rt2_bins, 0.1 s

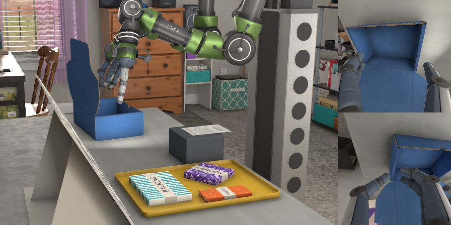R 508 -138 126, 43 18 -88, -25 96 8, 21, tips 0 -18 143, 12 20 146, -12 19 146. L 529 50 146, 19 -28 -94, 14 96 -26, 126, tips 0 74 146, 12 -73 146, -12 -74 147. Base. Camera 1028 1551 454, -40 -88 -24, -91 41 1

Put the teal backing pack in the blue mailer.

0 140 121 140 120 116 150 189 128 128 128 128 128 128 128 128 128 126 150 126 133 132 130 0 128 128 128 128 128 128 128 128 128 128 128 128
